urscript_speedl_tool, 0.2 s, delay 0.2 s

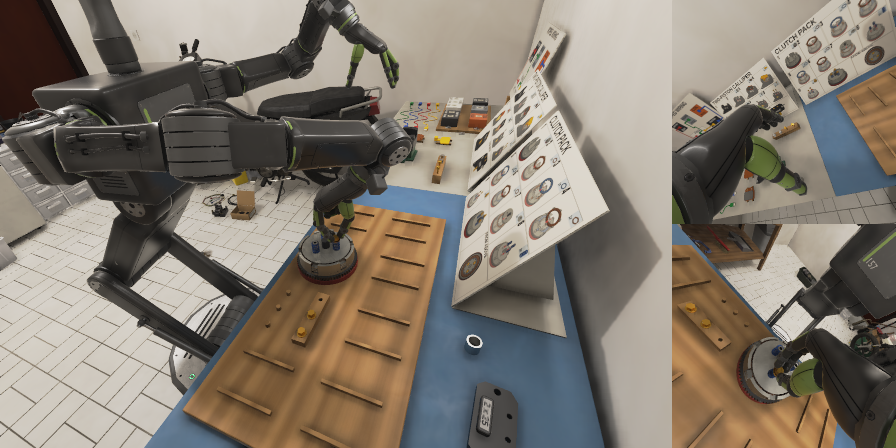R -27 403 498, 1 100 -1, -99 1 11, 3, tips 11 38 123, 24 55 124, 6 56 125, -10 43 56, -22 42 50. L 80 188 864, 0 100 0, -97 0 24, 96, tips 15 12 123, 21 -106 124, 4 -106 125, -13 -107 122, -28 -104 102. Base. Camera 505, -4 60 80, 100 7 0

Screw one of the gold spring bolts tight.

speedl(in_tool([0.007, -0.002, 0.002, -0.03, -0.02, 2.17]), a=5) # right
rq_move(255) # right
set_thumb([0.006, 0.003, 0.001]) # right
set_index([0.001, -0.005, -0.001]) # right
set_middle([0.000, 0.000, 0.000]) # right
set_ring([0.000, 0.000, 0.000]) # right
set_little([0.000, 0.000, 0.000]) # right
speedl(in_tool([0.003, -0.001, 0.000, 0.00, 0.00, 0.00]), a=5) # left
rq_move(0) # left
set_thumb([0.000, 0.000, 0.000]) # left
set_index([0.000, 0.000, 0.000]) # left
set_middle([0.000, 0.000, 0.000]) # left
set_ring([0.000, 0.000, 0.000]) # left
set_little([0.000, 0.000, 0.000]) # left
set_base([0.000, 0.000, 0.00])
